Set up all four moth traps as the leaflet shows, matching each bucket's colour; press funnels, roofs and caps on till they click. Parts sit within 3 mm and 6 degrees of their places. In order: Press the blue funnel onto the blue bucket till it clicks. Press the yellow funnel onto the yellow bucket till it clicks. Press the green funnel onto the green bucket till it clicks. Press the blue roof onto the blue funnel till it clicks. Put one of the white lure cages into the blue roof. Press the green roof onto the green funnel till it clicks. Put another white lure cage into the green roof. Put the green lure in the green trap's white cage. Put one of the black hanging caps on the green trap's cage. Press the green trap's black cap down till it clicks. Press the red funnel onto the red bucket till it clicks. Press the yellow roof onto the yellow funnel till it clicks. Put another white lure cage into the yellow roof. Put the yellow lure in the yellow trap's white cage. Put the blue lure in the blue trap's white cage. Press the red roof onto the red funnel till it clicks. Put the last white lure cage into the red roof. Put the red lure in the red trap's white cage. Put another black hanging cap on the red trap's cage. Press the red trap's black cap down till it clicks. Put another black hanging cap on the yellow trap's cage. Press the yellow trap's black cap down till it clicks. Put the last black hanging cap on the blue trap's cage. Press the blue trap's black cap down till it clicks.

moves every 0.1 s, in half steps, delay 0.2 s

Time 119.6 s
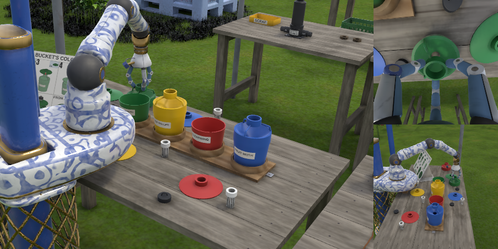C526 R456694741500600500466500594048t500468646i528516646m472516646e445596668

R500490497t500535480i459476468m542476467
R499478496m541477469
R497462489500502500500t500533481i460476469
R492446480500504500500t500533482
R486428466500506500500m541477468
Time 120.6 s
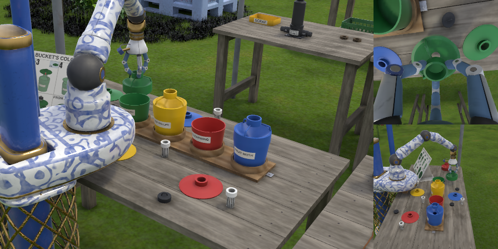C526 R452674731500600501471499596042t500471645i525515645m475515645e442576657

R472460432497510500500
R476476442499508501500
R483488457499506501500
R489494472
R494498486499502499500
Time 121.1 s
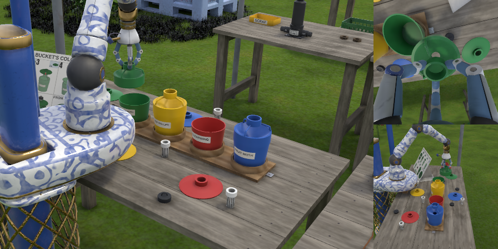C526 R445661714500600501479499598042t500471645i525515645m475515645e438559642

hold
hold
R501500501499500501500
hold
hold
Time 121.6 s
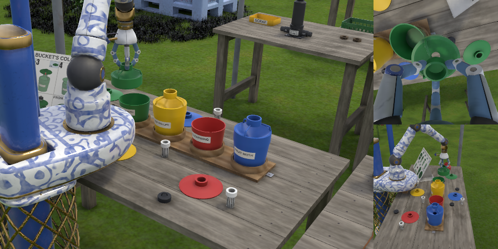C526 R444660710500600500481500598042t500471645i525515645m475515645e437557639

hold
R504500490
R509500477
R517502458i461476470m542477468
R526504441
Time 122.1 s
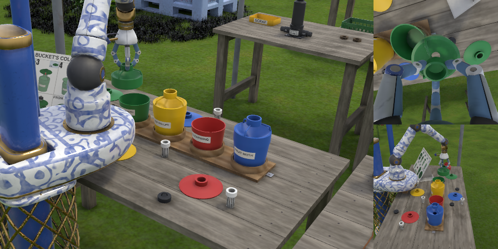C526 R445660709500600500481500598042t500471645i525515645m475515645e437557639

R533508425
R535512421
R530520434
R519524456
R509524480
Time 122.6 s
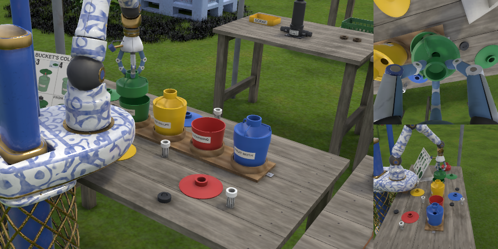C526 R452663692500600500481499598042t500472645i525515645m475515645e439551629

R503518494
R501516499
R500514500e494504508
R500514500
R500518500
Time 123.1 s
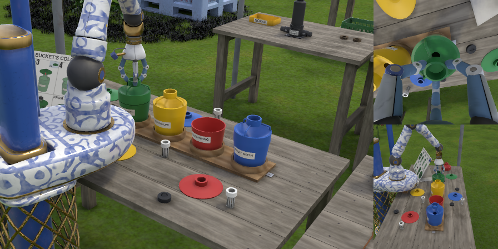C526 R454668688500600500481500598042t500472645i525515645m475515645e440551629

R500524500
R500528500i460477470m540476470
R500532500
R500534500
R500534500
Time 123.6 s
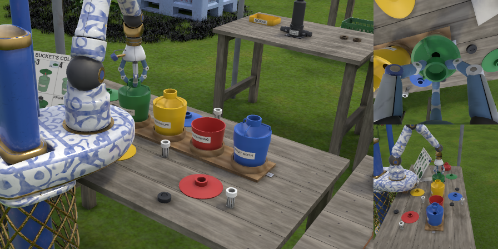C526 R454669688500600500481500598041t500472644i525515644m475515644e439551630

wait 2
R500522500t500517493i477487489m523487489
R500512500t500501500i499500501m501500501
R500506500t500499500i500500501m500500501
R500502500t500499500i501500500m500501500
Rt500499500i501500500m499500500
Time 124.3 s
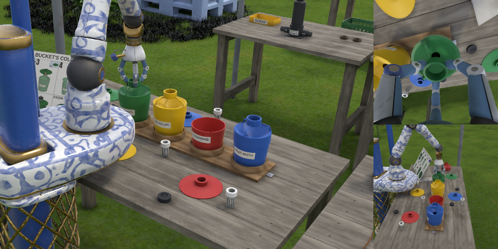C526 R454669688500600500481500598044t500470644i526515645m474515645e439551630

R500500500t500498500i501501500m499500500
Rt500493501i506504501m494503501
R500498500t500491502i508505501m492504501
R500490500t500494502i506504501
R500478500i503502501m497502501
R503456500
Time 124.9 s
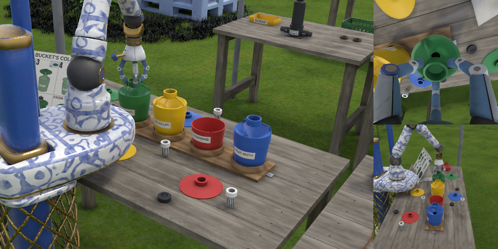C526 R454669688500600500481500598057t500463645i531518646m469518646e439551630

R510440502t500502500i498499500m502499500
R527444507t500504499i495497499m505497499
R548460515t500517495i479488493m521488493
R573484523500500500500t500501500i499499500m501499500
R592510528t500513497i484491495m516491495
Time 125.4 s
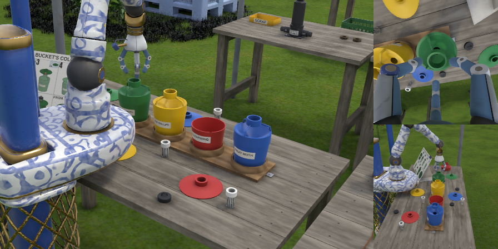C526 R456658689500600500481500598060t500462646i533519646m467519646e439549624

R596540529t500493503i509505503m491505503
R589562528
R580576525
R576582523
R575584522
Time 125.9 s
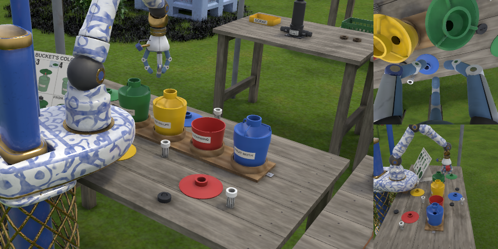C526 R478663696499600500481500598046t500467646i526515645m474515645e449556634

R573586523
R572588522
R568588520
R555582516
R537570512501498499500
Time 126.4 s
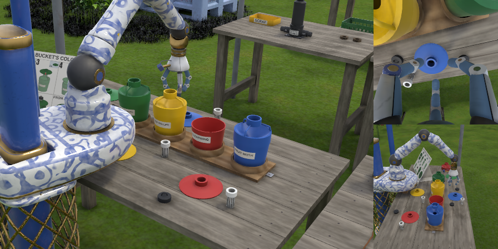C526 R498684702499600500481500598056t500464647i531518646m469518646e464573647

R520552506
R510532504
R503514503
R500504500
hold
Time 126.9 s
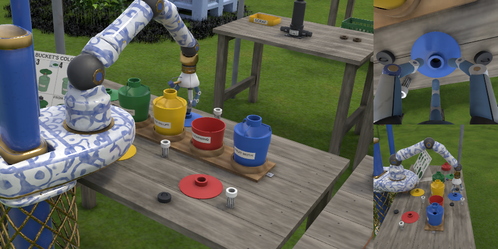C526 R507700705499600500481500598056t500464647i531518646m469518646e472587652

hold
hold
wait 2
R499516499
R496530499t500503500i498499501m502499501
R497534500t500509500i494496501m507496501
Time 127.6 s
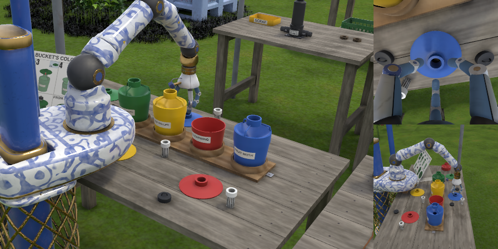C526 R507701705500600500481499598056t500464647i531518646m469518646e472587652

R500528500t500506500i496497500m504498500
R500520500t500511496i487492495m514492495
R500512500t500502500i498499500m503498500
Rt500503501i497498501
Rt500510497i488493496m512493495
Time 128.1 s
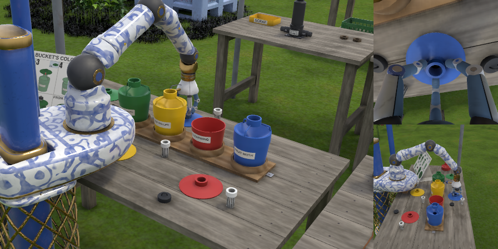C526 R507708705500600500481500598041t500472646i525514646m475514646e473591654

Rt500524488i470483482m531482481
R500498500t500532480i462478469m540477468
R501490499t500528484i465480475m536479474
R501478496t500526485i467481476m534479475
R504456493t500527485i465480475m535478474e487470493
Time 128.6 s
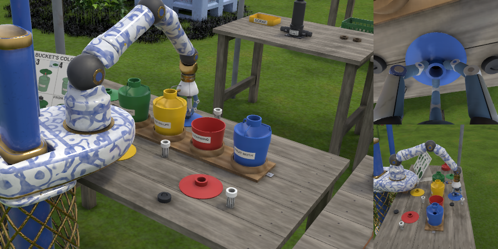C526 R506709705500600500481500598034t500476645i522513645m478513646e473592654

R510436485t500528484i465480474m536478473e486456483
R520426466t500529483i464479473m537478471e496446467
R533422448e506444455
R546428433499498499500
R550440423
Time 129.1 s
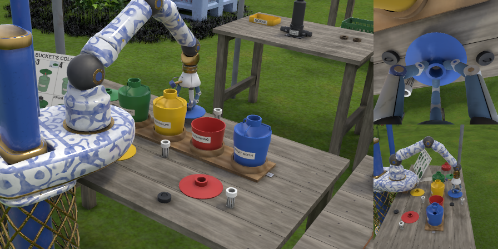C526 R509697701500600501480499598034t500476645i522513645m478513645e471583650

R556448417499498501500i463479472
R556450417499498501500m538477470
R556450414499496501500
R555452416
R555452416
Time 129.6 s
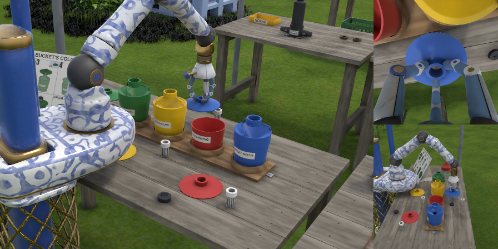C526 R522681681500600501479499598034t500476645i522513645m478513645e474570635

R555452416499498499500
R555452416
R556452417499498501500
R556452417499498501500
R553452420
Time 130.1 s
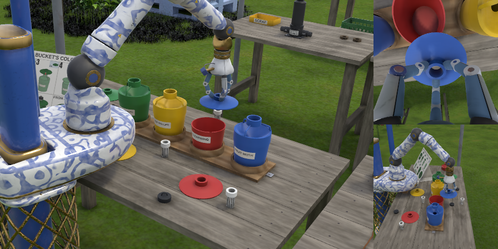C526 R537668659501600501476500597034t500476645i522513645m478513645e477564622

R544458428500498500500
R537466441
R527478459
R516486476499498499500
R507494490
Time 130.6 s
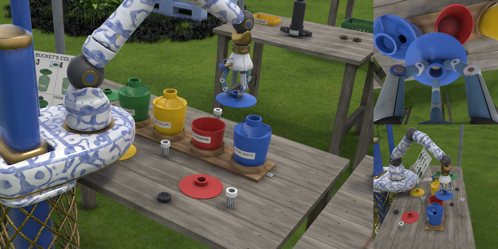C526 R550656640500600501475499597034t500476645i522513645m478513645e480562612

hold
hold
hold
hold
hold
hold
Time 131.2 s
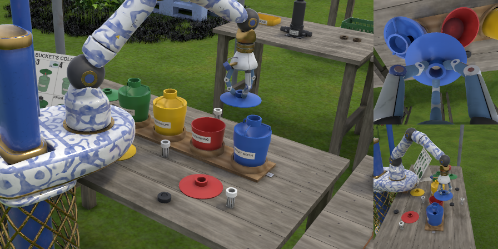C526 R552655637500600500474500597034t500476645i522513645m478513645e481562610

R501500493
R504500484
R510502470
R517502458
R523504441
R527506431
R528510428
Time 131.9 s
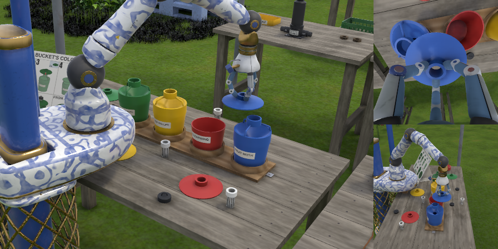C526 R554655631500600500474500597034t500476645i522513645m478513645e482562608

R526514435i463480473
R519518451
R512520469
R504518484
R500518494
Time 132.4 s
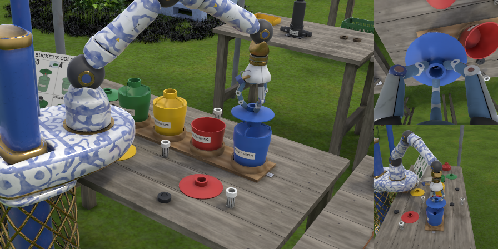C526 R561659615500600501474499597034t500476645i522513645m478513645e487565602

R499518499
R499518499
R500518500
R500520500t500530482m538477469
R500526500499500501500i462479472m539477468
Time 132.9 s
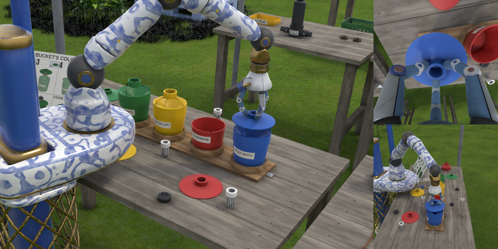C526 R562663613500600500474500597033t500477645i521513645m478513645e488566601

R500532500t500532481i461477469
R500534500t500532480i461477468m540476468
R500538500i461477469
hold
hold
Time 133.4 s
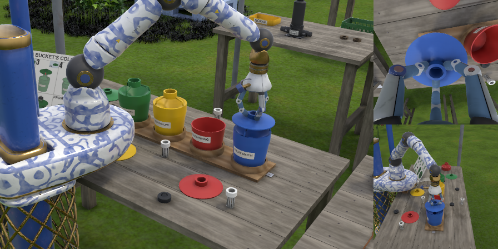C526 R561664613501600500474500597033t500477644i521513644m478513644e489567601

R500526500t500525487i469482480m532481479
R500516500t500509496i488493495m512493495
R501508499t500499500i500500501m500500501
R501502499t500499500
Rt500499500i501501500m499500500
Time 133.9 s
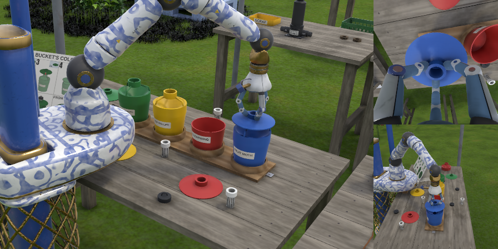C526 R561664613501600500474500597035t500475644i522513644m478513644e489567601

Rt500498500m499501500
R500504500t500494500i504502500m495503500
R500502500t500492501i506504501m493504501
R500494500t500493502i508504502m491504502
R500482500i509505503m491504503
R499460499t500498501i504502501m493503502
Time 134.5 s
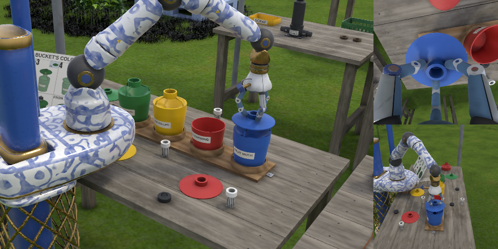C526 R561664612500600500474500597047t500468645i526516645m474516645e489567601

R497444494500502500500i501500500m499500500
R492446480500504500500i499499500m502499500
R485458462500506500500t500502500i498499500m503498499
R477476436501510501500t500503500i496498500m505498500e475476483
R468494419501512501500t500504500i495497499m506497499e475478477
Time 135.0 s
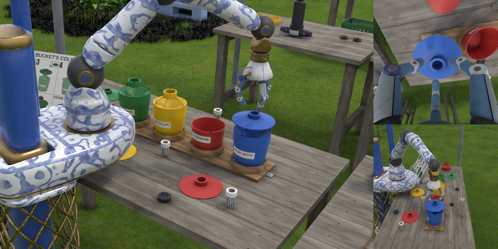C526 R560653610500600500476500597057t500465646i532518646m468518647e485563600

R464512409500514500500t500516495i480488492m521488492
R463528405499514501500t500502499i497498499m503498499
R464544409499514501500t500497501i503502502m497502502
R467558418499514501500
R470566426500512500500i505503502
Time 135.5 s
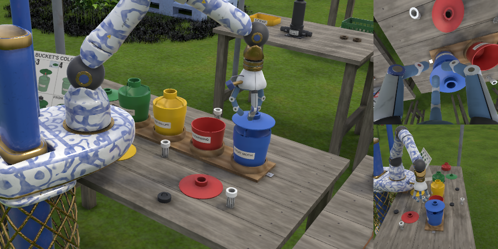C526 R552655587500600500487500599032t500474644i520512643m480511644e479557593

R471574428500510500500m498501500
R472576429500510500500
R472576432499510501500
R474574433499510501500
R475574438499510499500
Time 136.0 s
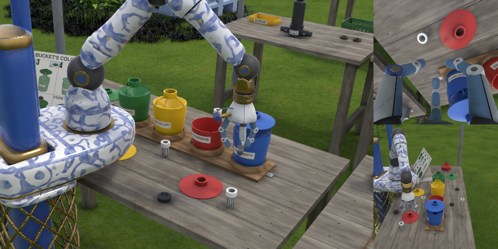C526 R545673568500600501497499600047t500468647i527516647m473516647e482560585

R481568449499508499500
R486558466500506500500
R492544483
R496528493
R499512499
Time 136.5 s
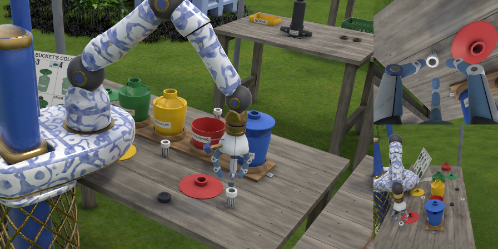C526 R540691555499600501505499600047t500468647i527516647m473516646e489568576

hold
hold
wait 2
R506514497
R511528494t500503500i498498500m502499500
R510534496t500505500i496497500m504498500
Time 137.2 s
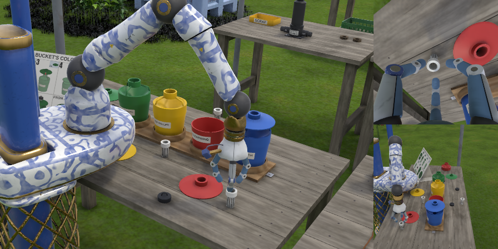C526 R539694555500600500505500600047t500468647i527516647m473516646e490570575

R504530499499500499500
R500520500t500505500i495498500m504498500
R500512500t500505500i495498500m504498500
Ri496498500m504498500
Rt500503499i496498499m504498499
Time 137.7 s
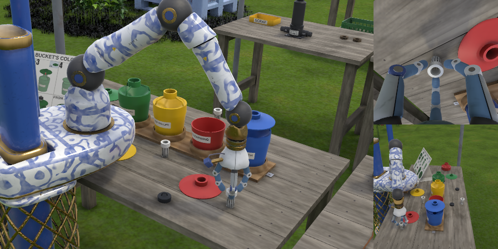C526 R541701554500600500505500600038t500474646i524513647m476514646e494575574

Rt500511495i486492493m514491493
R500498500t500519491i476486486m524486486
R501490501t500521490i474485484m525485485
R503478506m526486485
R504460516i476486485m525486485
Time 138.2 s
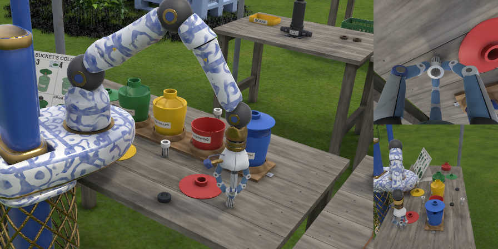C526 R541701554500600500505500600028t500479645i518511646m480511645e494575574

R508444526t500518491i478486486m524487486
R515430544500502500500i479487487m523488487
R522420557t500517492i479487488m522488488
R523416564t500516492
R523416564501502501500i480487488m521488488
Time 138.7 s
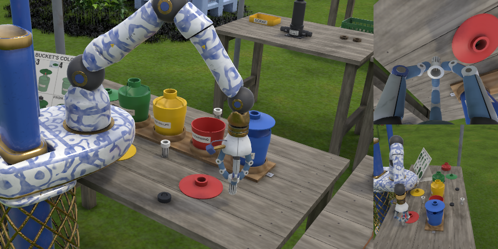C526 R543690559500600500505500600027t500479645i518511645m481511645e490568579

R523414567
R523414567e474476539
R523416567500502500500
R523418567
R526422572
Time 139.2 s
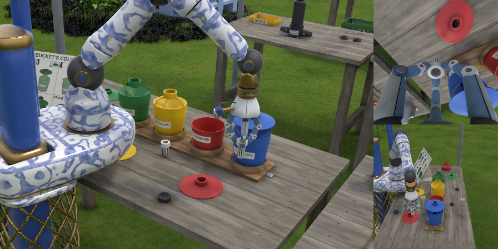C526 R549667577500600500506500600027t500479645i518511645m481511645e482560589

R529430578
R532444587500502500500
R532458589
R529474581
R525488568503502500500
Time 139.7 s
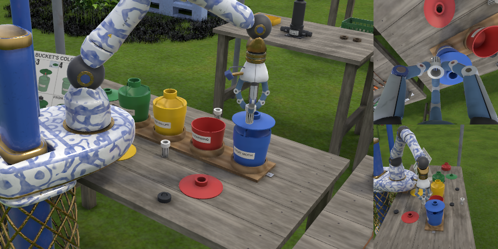C526 R556648596500600499508501600027t500479645i518511645m481511645e479558597

R518500547
R511506528
R506504514
R501502504
hold
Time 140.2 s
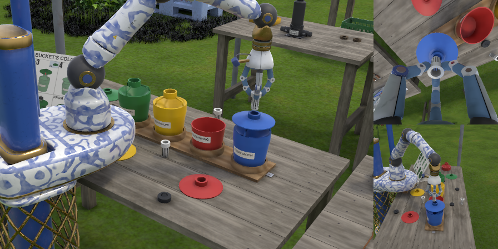C526 R561645612500600500509500600027t500479645i518511645m481511645e483562603

hold
hold
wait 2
R499504501
R500510503
R500516503
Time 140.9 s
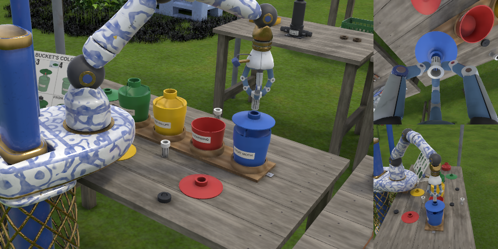C526 R561645613500600501509499600027t500479645i518511645m481511645e483562603

R500518500
R500520500
R500522500
R500528500
R500534500
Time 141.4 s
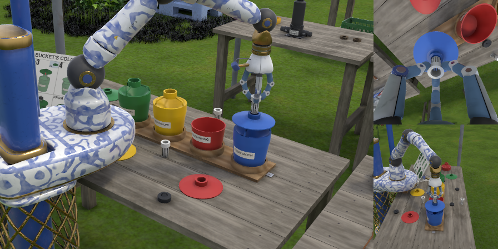C526 R561649613500600501509499600027t500479645i518511645m481511645e484563603

R500534500
R500530500t500513494i484490492m516492492
R500522500t500504499i494497498m506497498
R500516500t500499500i501500500m499500500
Rt500499500i501500500m499500500
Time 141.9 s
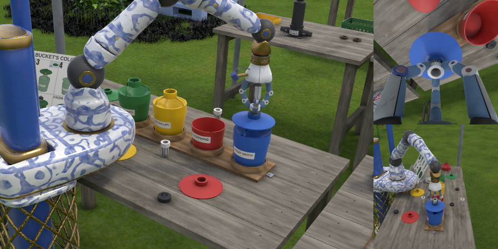C526 R561657613500600500509500600027t500479645i518511646m481511645e486565604

Rt500498500i501501500m499501500
Rt500498500i501501500m499501500
Rt500494500i505503500m495503500
Rt500493500i507504500m494503500
Ri506503500
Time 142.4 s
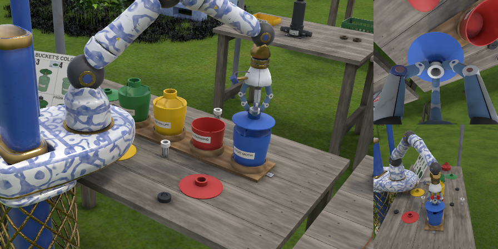C526 R561660613500600501509499600033t500476646i521512646m478513646e487566604

Rt500497500
Rt500497500i503501500m498502500
R500492500t500495500i504502500m496503500
R500482500i504502500
R500464506
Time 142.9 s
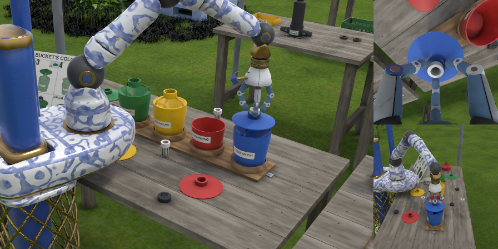C526 R561660613500600501509499600047t500469646i527516646m473516646e487566604

R501454513
R501456530
R502468551
R502486574
R505504588
